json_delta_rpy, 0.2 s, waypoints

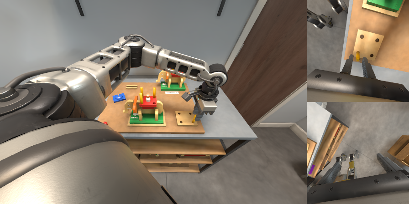R 368 -285 1160, 0 0 -100, 0 -100 0, 110. L 451 117 938, 0 0 -100, 72 69 0, 28. Base. Head 44 45. Camera 99 57 1321, 51 49 -71, 69 -72 0

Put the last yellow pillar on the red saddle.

{"right": {"position": {"x": -0.2, "y": -0.1, "z": -0.2}}, "left": {"position": {"x": -0.7, "y": 0.7, "z": -10.0}, "rotation": {"roll": 0.0, "pitch": -0.1, "yaw": 0.0}}}
